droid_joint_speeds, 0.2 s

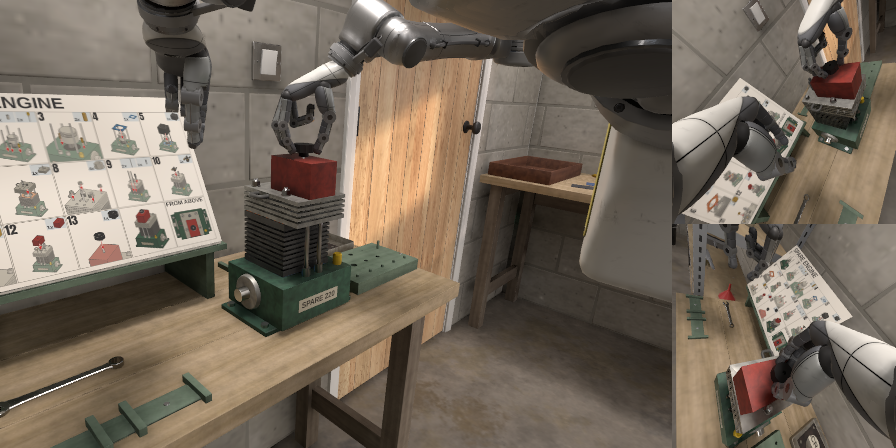R joints 87 54 -78 120 68 -56 49, 613 -26 323, -1 0 -100, 72 69 -1, 28, tips 15 29 134, 26 72 136, 7 74 135, -11 44 64. L joints 83 78 -75 129 75 -53 43, 595 195 351, 0 -1 -100, -82 58 0, 11, tips 15 -31 134, 17 -70 136, 7 -47 80, -11 -44 71. Torso joints 703. Base. Camera 43 511 422, 64 -71 -29, -73 -68 6

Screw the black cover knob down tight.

[0.09, -0.36, -0.07, 0.18, -0.69, -1.42, 2.38, 0.87, 0.000, 0.000, 0.000, 0.000, 0.000, 0.000, 0.000, 0.000, 0.000, 0.000, 0.003, -0.005, 0.00, 0.00, 0.00, 0.00, 0.00, 0.00, 0.00, 0.89, 0.000, 0.000, 0.000, 0.000, 0.000, 0.000, 0.000, 0.000, 0.000, 0.000, 0.000, 0.000, 0.000, 0.000, 0.000, 0.00]
